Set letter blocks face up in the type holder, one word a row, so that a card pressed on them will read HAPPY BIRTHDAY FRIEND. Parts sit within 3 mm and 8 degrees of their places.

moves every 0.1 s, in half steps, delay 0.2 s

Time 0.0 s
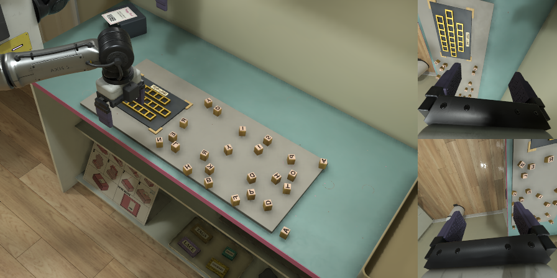C547 R458697453500600500562500578094e378664440 L482693573500600500562500578094e451672644

hold
B502500500
B508500498
B517500496
B527500495
B536501494
B543501492
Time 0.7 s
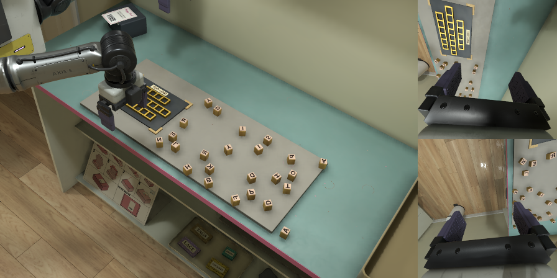C547 R462697448500600500563500578094e382664436 L487693568500600500563500578094e457673639

B550501490
B556501489
B561502488
B565503487
B568503486
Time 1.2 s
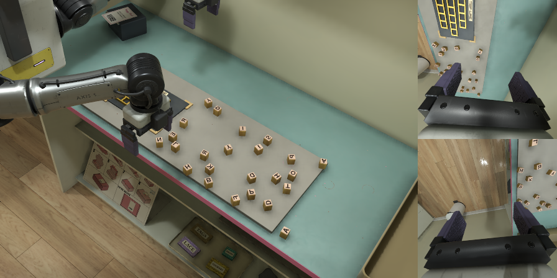C547 R480697427500600500566500575094e400664418 L510693546500600500566500575094e481672618

B570504486
B571506486
B572506486
B571506486
B568507487
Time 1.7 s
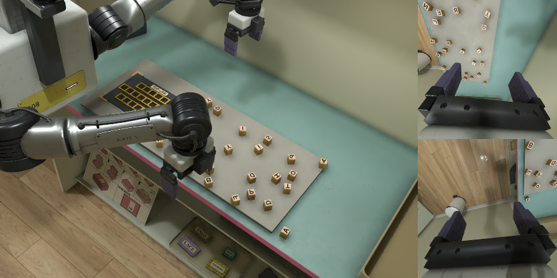C547 R504697398500600500569500572094e423664393 L540693516500600500569500572094e516672589

B564508487
B560507488
B555507489
B548507490
B541506492
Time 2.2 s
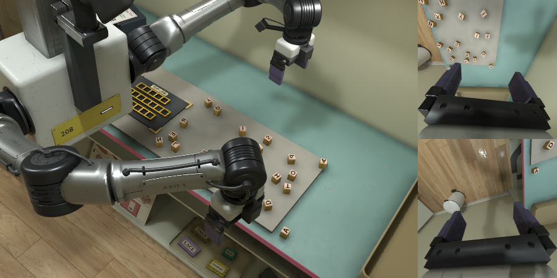C547 R527697370500600500573500568094e445664371 L569693485500600500573500568094e546672562

B534505494
B526505495
B517503496
B508501498
hold
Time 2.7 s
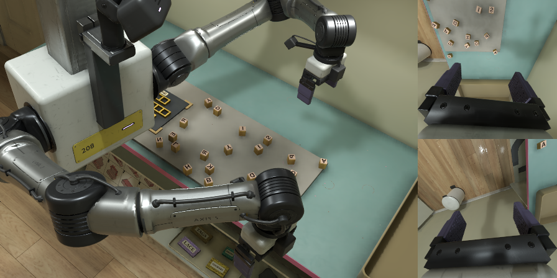C547 R537697359500600500574500567094e456664360 L581693474500600500574500567094e561672549

hold
hold
hold
hold
hold
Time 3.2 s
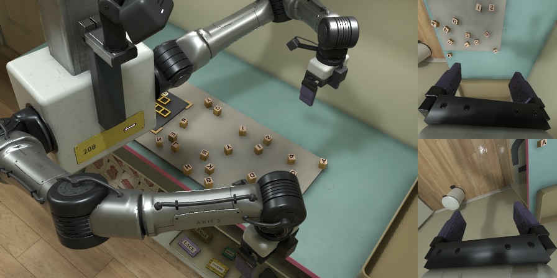C547 R537697359500600500574500567094e456664360 L581693474500600500574500567094e561672549

hold
hold
L499506496500504500500
L499514490502510500500
L498524484501516498500
L497532480501522498500e511510487
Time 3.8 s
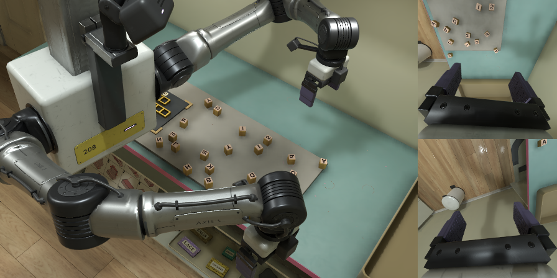C547 R537697359500600500574500567094e456664360 L581695473500600501577500564094e562672548

L496540476504528499500e514516484
L495546472504532499500e515514480
L492552469502536500500e515516480
L490558468502540500500e517520479
L486564469502544500500e517524479
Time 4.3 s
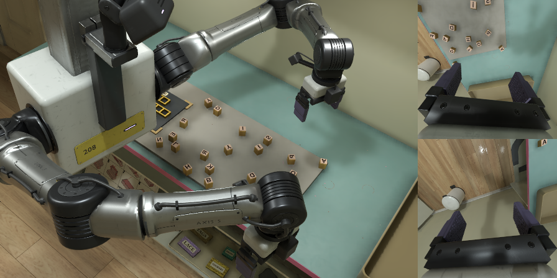C547 R537697359500600500574500567094e456664360 L579707465502600503592497539094e565675544

L482564470502544500500e516526481
L478564471500544500500e515528480
L477564473499544502500e514530482
L475562475499544502500e513530484
L474558480499542502500e511528485
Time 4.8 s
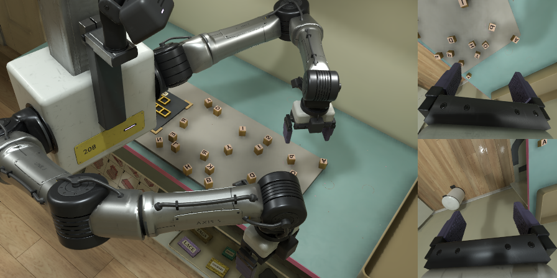C547 R537697359500600500574500567094e456664360 L574723458503600503600497503094e570682538

L475552482499536502500e509526487
L478544485497532505500e507526488
L481536488497526505500e506524490
L483528492499520502500
L488520493498514500500
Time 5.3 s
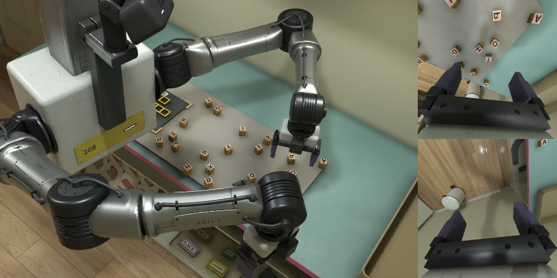C547 R537697359500600500574500567094e456664360 L568736453500600501595500469094e572689535

L493510498498508500500
L498504500
hold
hold
hold
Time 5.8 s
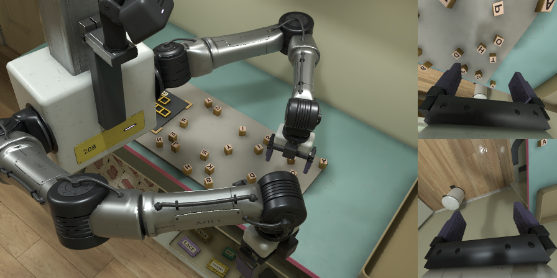C547 R537697359500600500574500567094e456664360 L566739453500600500593500464094e572690534

hold
R500498500
R500494500
R500492500e500492500 Le501496498
R500490500e498488499
R500488500e500486500 L500502500e501490498
R500486500e500486500 Le501490498
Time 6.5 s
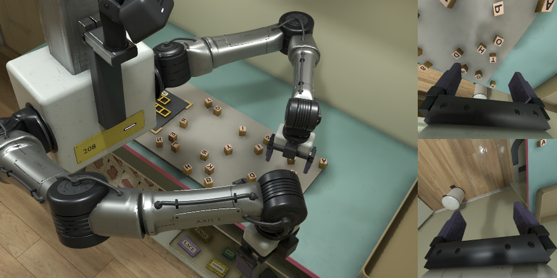C547 R537695359500600500574500567094e456662360 L566738453500600500593500464094e572690534

R500482500e500482500 Le501488498
R500480500e500478500 Le501486498
R500478500e500478500 Le501484498
R500474500e500476500 Le501482498
R500474500e500474500 Le501480498
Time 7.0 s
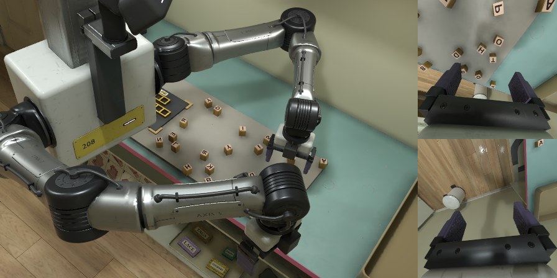C547 R536690359500600500574500567094e456657360 L566739453500600500593500464094e572686534

R500472500e500470500 Le501480498
R500470500e500468500 Le503478495
R500466500e500466500 Le503476495
R500466500e500466500 Le503474495
R500464500e500464500 Le503474495
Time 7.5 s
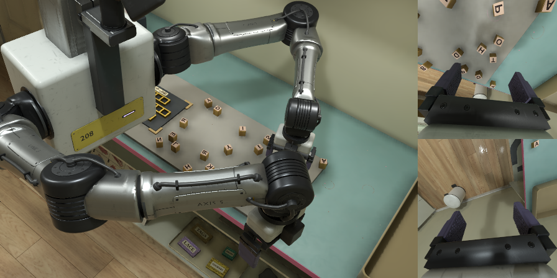C547 R536683359500600500574500567094e456649360 L566739453500600500593500464094e573680533

R500462500e500462500 Le502474493
R500460500e500462500 Le502474493
R500458500e500462500 Le502474493
R500458500e500460502 L500502500e502472493
R500456500e500460502 Le502474491
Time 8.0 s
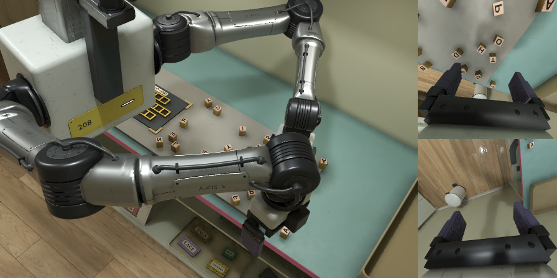C547 R536671359500600500574500567094e456639360 L566739453500600500593500464094e573673532

R500456500e502460501 Le502474491
R500456500e502458501 Le502472491
R500460500e500460500 Le504472491
R500462500e500462500 Le502474491
R500464500e500462500 Le502474491
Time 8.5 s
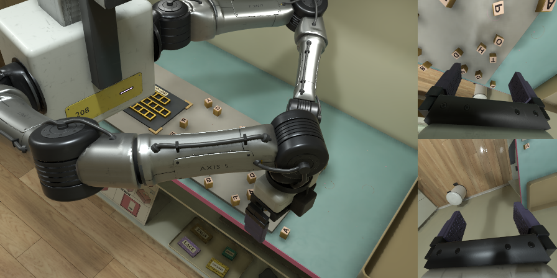C547 R536660359500600500574500567094e456628360 L566739453500600500593500464094e574666530

R500462500e500460500 Le503474489
R500460500e500460500 Le503474489
R500460500e500462500 Le503474489
R500464500e500464500 Le501476489
R500464500e500464500 Le501478489
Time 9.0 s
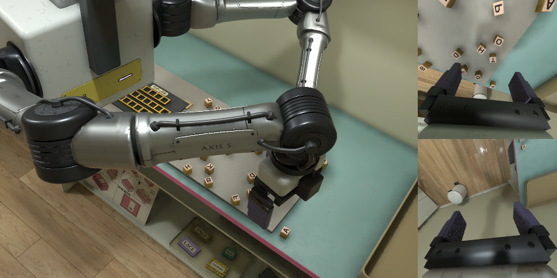C547 R536649359500600500574500567094e456618360 L566739453500600500593500464094e575659527

R500464500e500464500 Le501478489
R500462500e500462500 Le501476487
R500462500e500462500 Le501476487
R500462500e500462500 Le501476487
R500464500e500462500 Le501478487
